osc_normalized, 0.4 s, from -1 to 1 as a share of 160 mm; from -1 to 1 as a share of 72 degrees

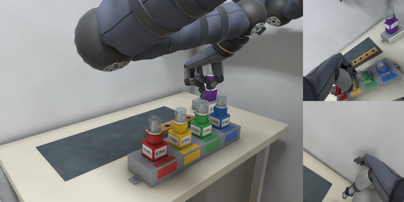R 681 -190 314, 0 0 -100, 100 0 0, 96, tips 15 -12 123, 21 106 124, 4 106 125, -13 107 122, -28 104 102. L 389 -45 159, 0 0 -100, -100 0 0, 0, tips 22 -44 81, 17 -47 124, 6 -44 74, -10 -40 66, -22 -39 60. Camera 21 504 374, 67 -66 -34, -70 -72 0

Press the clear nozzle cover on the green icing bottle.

[0.000, 0.000, 0.000, 0.000, 0.000, 0.000, -1.00, 0.000, 0.000, 0.000, 0.000, 0.000, 0.000, 0.000, 0.000, 0.000, 0.000, 0.000, 0.000, 0.000, 0.000, 0.000, -0.004, 0.002, -0.134, 0.000, 0.000, 0.000, 1.00, 0.000, 0.000, 0.000, 0.000, 0.000, 0.000, 0.000, 0.000, 0.000, 0.000, 0.000, 0.000, 0.000, 0.000, 0.000]
